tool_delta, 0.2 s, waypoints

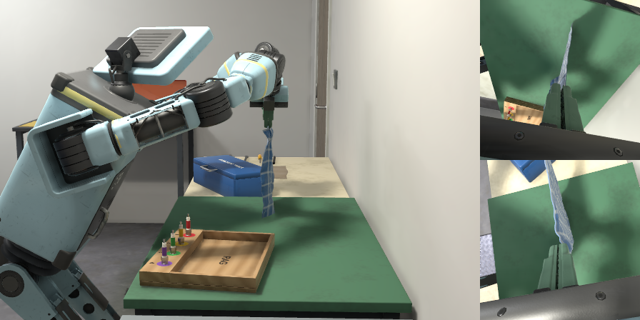R 84 256 1985, 0 86 50, 100 1 -2, 1. L 89 256 2222, -2 94 -34, 100 1 -4, 2. Base. Camera 557, 0 18 98, 100 0 0

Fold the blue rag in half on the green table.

R501503498500500500499 L499503498499499499504 B500500500
